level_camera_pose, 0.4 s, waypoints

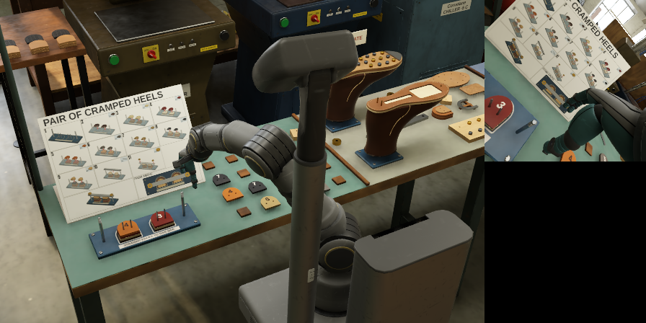R -161 1005 1324, 0 100 0, -43 0 90, 65, tips 12 1 105, 17 78 106, 3 78 106. Base. Camera 1133, -1 59 81, 100 2 0
R460751581500600500457500590065t500500500i500500500m500500500 B500500500

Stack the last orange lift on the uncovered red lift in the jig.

R481759594500600500457500590065
